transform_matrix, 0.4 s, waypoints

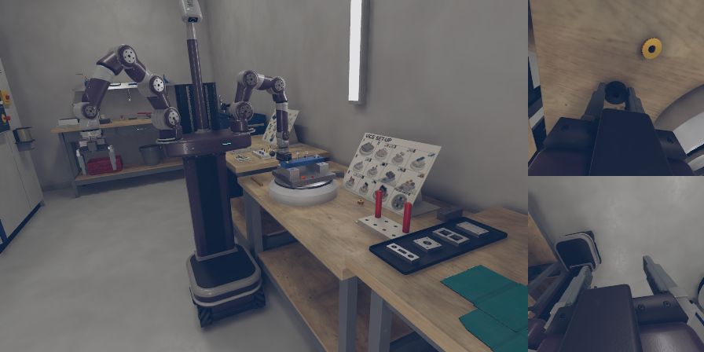R 268 -479 255, 0 0 -100, 0 -100 0, 94. L 41 428 25, 0 0 -100, 99 14 0, 38. Base. Camera 1553 -272 537, -89 34 -30, 37 93 -6
right matrix: 1.000 0.000 -0.001 0.268 0.000 -1.000 0.001 -0.479 -0.001 -0.001 -1.000 0.255; gripper: 0.094
left matrix: -0.143 0.990 -0.001 0.041 0.990 0.143 0.000 0.428 0.001 -0.001 -1.000 0.025; gripper: 0.038
base: 0.000 0.000 0.000

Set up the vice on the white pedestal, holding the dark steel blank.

left matrix: -0.312 0.950 -0.002 0.065 0.950 0.312 -0.007 0.441 -0.006 -0.004 -1.000 0.093; gripper: 0.028
